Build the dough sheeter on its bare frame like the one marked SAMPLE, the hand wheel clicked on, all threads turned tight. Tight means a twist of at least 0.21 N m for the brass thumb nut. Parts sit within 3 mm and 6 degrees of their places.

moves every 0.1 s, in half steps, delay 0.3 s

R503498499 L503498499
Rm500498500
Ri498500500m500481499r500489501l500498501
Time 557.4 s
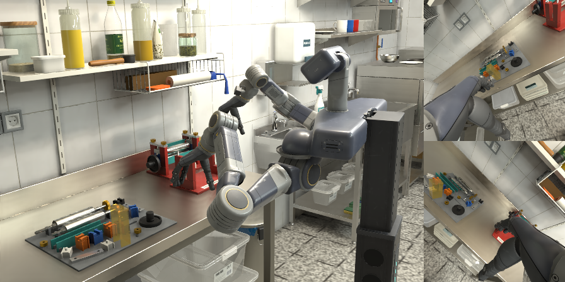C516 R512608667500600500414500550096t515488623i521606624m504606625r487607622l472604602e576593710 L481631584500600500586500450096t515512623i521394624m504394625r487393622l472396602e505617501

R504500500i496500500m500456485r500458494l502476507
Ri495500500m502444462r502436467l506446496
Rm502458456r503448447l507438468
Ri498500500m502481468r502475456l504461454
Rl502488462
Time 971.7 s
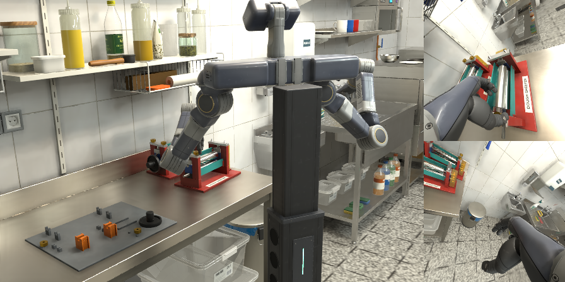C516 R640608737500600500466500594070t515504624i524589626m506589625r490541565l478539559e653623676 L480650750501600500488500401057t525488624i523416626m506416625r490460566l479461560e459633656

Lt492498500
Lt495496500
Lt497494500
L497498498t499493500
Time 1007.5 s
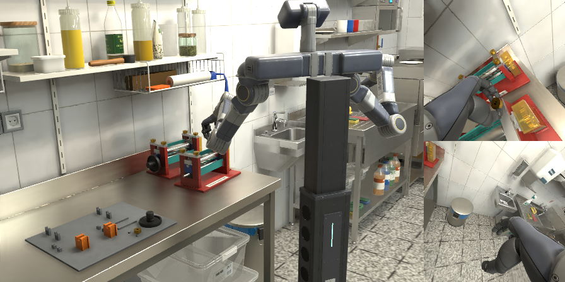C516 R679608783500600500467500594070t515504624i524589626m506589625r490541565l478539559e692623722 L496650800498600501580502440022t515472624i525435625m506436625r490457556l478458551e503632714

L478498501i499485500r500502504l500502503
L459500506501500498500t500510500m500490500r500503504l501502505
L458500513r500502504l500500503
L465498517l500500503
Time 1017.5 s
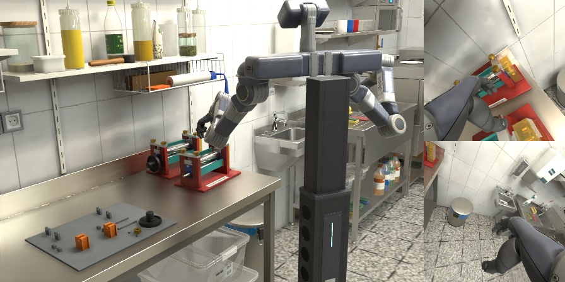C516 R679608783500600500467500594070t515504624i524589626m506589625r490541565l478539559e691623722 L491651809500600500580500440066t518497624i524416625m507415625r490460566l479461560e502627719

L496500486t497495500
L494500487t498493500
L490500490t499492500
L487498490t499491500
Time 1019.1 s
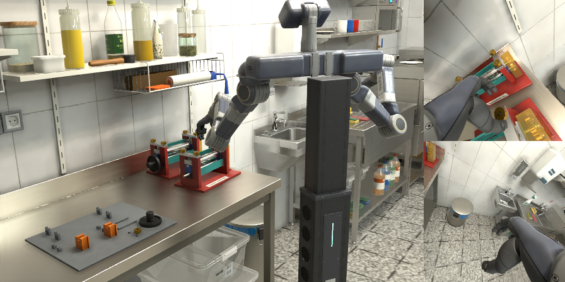C516 R679608783500600500467500594070t515504624i524589626m506589625r490541565l478539559e691623722 L491651804501600499580498439065t515496624i524416625m507415625r490460566l479461560e502630716

L492494493t499496500m500505500
L500486488502500504500t500498500i500506500
L502476489t500499500i500504500m500505500
L504470493502500501500t501492500i500502500m500502500
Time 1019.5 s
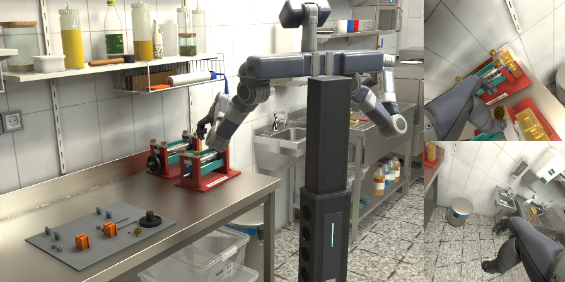C516 R679608783500600500467500594070t515504624i524589626m506589625r490541565l478539559e691623722 L491651804501600499580498439062t515495624i524418625m507417625r490460566l479461560e502630716

L517476491t502476498i499509499m499509498r500500498l500500498
L526490487t503459491i498518496m499517495r500500497l501500497
L518498489t500499500i500499500m500500501r500500501l501500500
L505500496t499511502l500500501
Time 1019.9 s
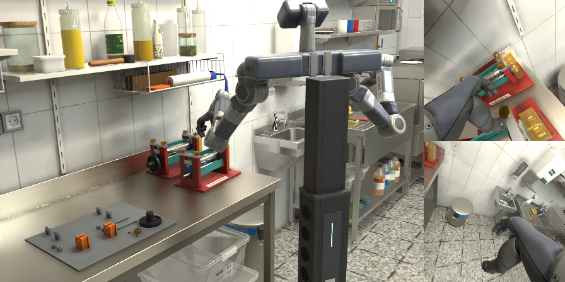C516 R678608783500600500467500594070t515504624i524589626m506589625r490541565l478539559e691623722 L491646802500600500580500440052t515490624i524423625m507422625r490460566l479461560e501630716

Lr500500502
Ll500500501
Lt499500500i500501500m500501500
L505506496t500498500m500502500
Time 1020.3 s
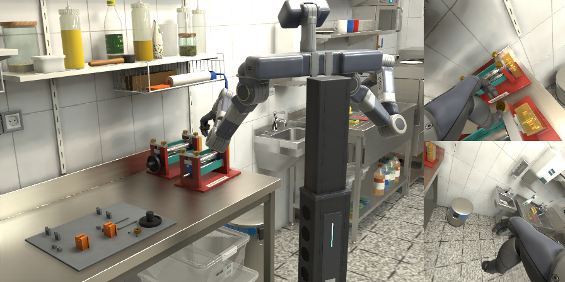C516 R679608783500600500467500594070t515504624i524589626m506589625r490541565l478539559e691623722 L495646801500600500580501440039t515479624i523425625m506425625r491460566l479461559e502630716

L508514493t500498500
L507520495
L502520497
L499514497
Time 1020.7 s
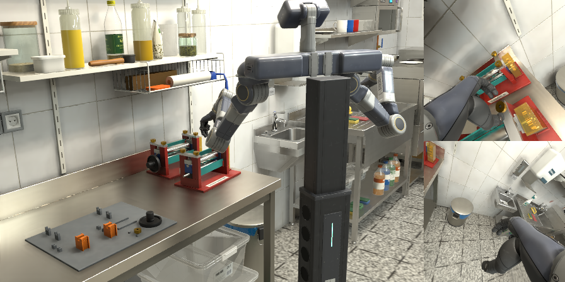C516 R679608783500600500467500594070t515504624i524589626m506589625r490541565l478539559e691623722 L495647801500600500580500440041t515481624i523425625m506425625r491460566l479461560e503630715

hold
hold
hold
Lt500496500i500504500m500505500
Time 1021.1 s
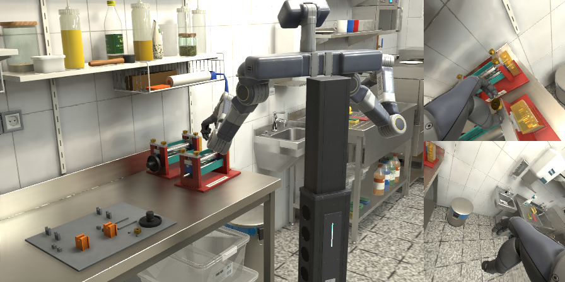C516 R679608783500600500467500594070t515504624i524589626m506589625r490541565l478539559e691623722 L496650801500600500580500440040t515481624i523425625m506426626r491460566l479461560e504632714

hold
Lt500496500m500506500
Lt500496500i500504501m500506500
Lt500496500m500505500
Lt500496500i500504500m500506500
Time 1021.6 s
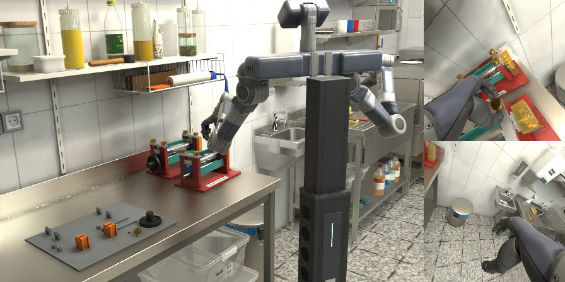C516 R679608783500600500467500594070t515504624i524589626m506589625r490541565l478539559e691623722 L496650801500600500580500440033t515478624i523429625m506430626r491460566l479461560e504632714

Lt500496500i500506500m500506500
Lt500496500i500506500m500501500
Lt500501500i500506500m500500499
L499500497499500497500i500507500
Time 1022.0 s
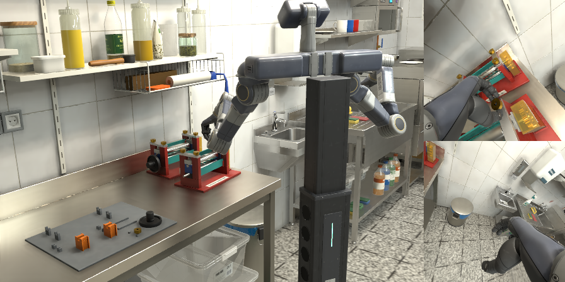C516 R679608783500600500467500594070t515504624i524589626m506589625r490541565l478539559e691623722 L496650801500600500580500440024t515474624i523433626m506436626r491460566l479461560e504632714

Lt500491498i500505499m500507498
L499500497500500500500t502475492i499511496m499514495r500500497l500500498
Lt504463485i497516492m499518492
Lt503469488i497513494m499515493l501500497
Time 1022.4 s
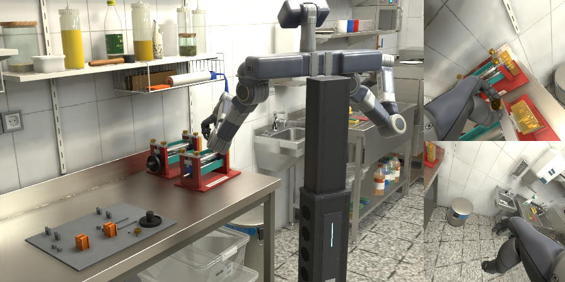C516 R679608783500600500467500594070t515504624i524589626m506589625r490541565l478539559e691623722 L496650801501600500580500440022t515474625i524438627m506436625r491460566l479461560e504632714

Lt503469488i497513495r500500497l501499497
Li498514495m499516493
L499498497498502499500t503469487r499500497l500500498
L499498497498504499500t503465485i498517494m499518492r499500497l500500498
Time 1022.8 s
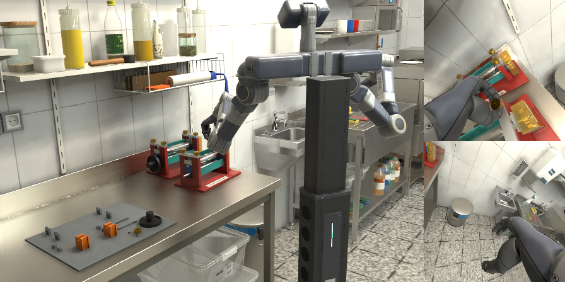C516 R679608783500600500467500594070t515504624i524589626m506589625r490541565l478539559e691623722 L496650801500600500580500440018t516471624i523439625m506438625r491460563l479461557e504632714

L499498497501504498500i497517493m499518491l500500498
L499498497503504499500t503464484m500519491r500499497l500499498
L499498497500508500500i497517493l500499498
L499498497500510500500t504463483
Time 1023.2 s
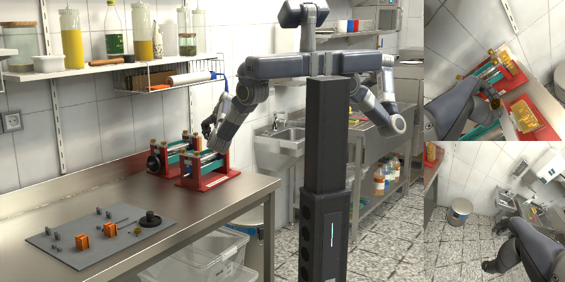C516 R679608783500600500467500594070t515504624i524589626m506589625r490541565l478539559e691623722 L496650801501600499579499438017t516471624i524439625m505438625r490460560l479460554e504632714

L499498497500514500500i497518493r500499499l500499498
L502498497500520500500
L501498498501524498500e487500486
L501498498503530499500t500462482r500499499
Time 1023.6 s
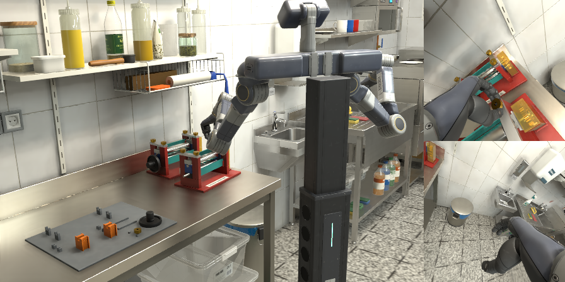C516 R679608783500600500467500594070t515504624i524589626m506589625r490541565l478539559e691623722 L496650801501600499575499434018t517471624i525439625m509438625r490459557l478459552e503632713

L501498498502534501500
L503498499500536500500
L503498499501538498500
L502498497501540498500
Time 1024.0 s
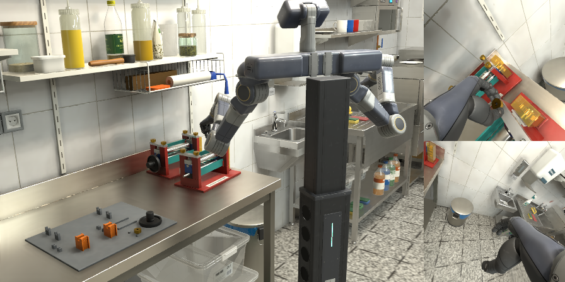C516 R679608783500600500467500594070t515504624i524589626m506589625r490541565l478539559e691623722 L496650801500600500561500421017t519471624i525439625m509438625r490458556l478458551e501633710

L502498497500542500500
L504498498500542500500t497463483m496518491r499499500
L504498498501540498500
L504498498501538498500t493463483m498516492
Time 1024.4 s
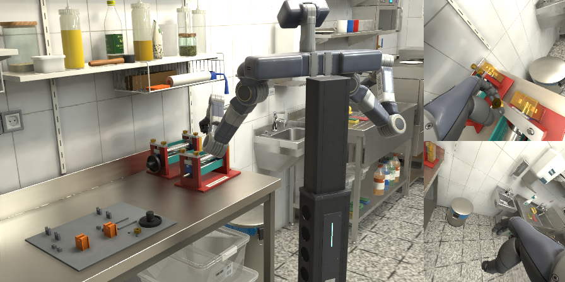C516 R678608783500600500467500594070t515504624i524589626m506589625r490541565l478539559e691623722 L495650801501600499536499407017t521471624i524438626m509439625r490458556l478458551e500633706

L502496497501530498500
hold
L505496496500506500500t490463483i497519492m498515492
L505496496
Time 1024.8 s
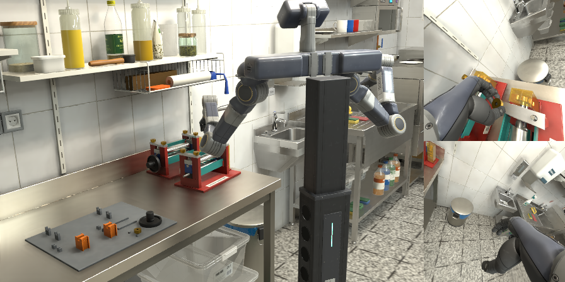C516 R679608783500600500467500594070t515504624i524589626m506589625r490541565l478539559e691623722 L496650801501600500509500400016t524471624i524438626m506441625r490457556l478458551e497632705

Lt488463482
L502498497500510500500
L502498497500526500500e483488502
L499496497500530500500t489464483
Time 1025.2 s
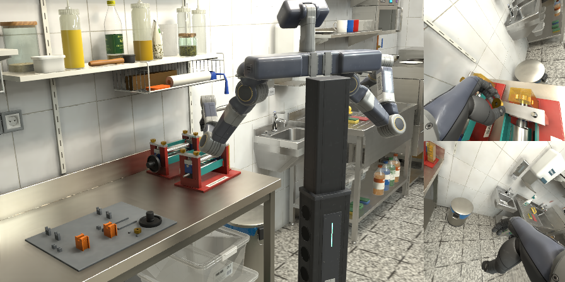C516 R679608783500600500467500594070t515504624i524589626m506589625r490541565l478539559e691623722 L496650801501600500506500400016t523470624i524437626m505441625r489457556l478458551e496632705

Lt488465483m502517491
hold
Lt486465483
hold
